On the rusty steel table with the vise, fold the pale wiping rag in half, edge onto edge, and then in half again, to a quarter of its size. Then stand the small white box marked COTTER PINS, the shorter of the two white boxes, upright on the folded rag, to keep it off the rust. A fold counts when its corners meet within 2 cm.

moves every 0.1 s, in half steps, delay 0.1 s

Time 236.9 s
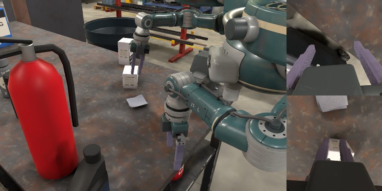C532 R492615484485599499401485493021e551560509 L523625368500600500487500599080e555568323

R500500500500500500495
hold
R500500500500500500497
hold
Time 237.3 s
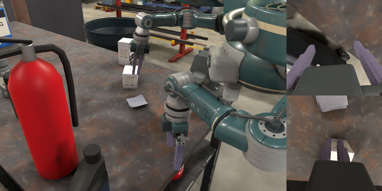C532 R492615484485599499401485493011e551560509 L523625368500600500487500599080e555568323

R500500500500500500540
R499500504500500500540
R495500512500502497540
R492500522501504496540
R490500531501504493540
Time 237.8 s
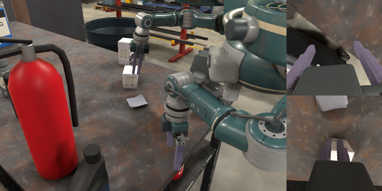C532 R491615484485599499401485493015e551560509 L523625368500600500487500599080e555568323

R489500535501504493540
R487498536501506493540
R487498536501506493538
R487500536501506493500
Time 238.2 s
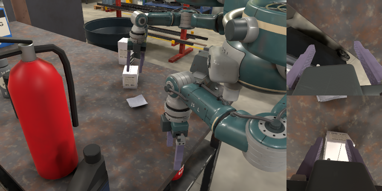C532 R489615491490600499401490497051e548560507 L523625368500600500487500599080e555568323

R489500538501504493500
R489500535501504493500
R487500536501506493500
R487500536501506493500
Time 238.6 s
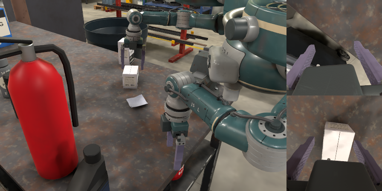C532 R487615498495600500400495500080e545559504 L523625368500600500487500599080e555568323

R488500532501504496500
R490500523501504496500
R495500515
hold
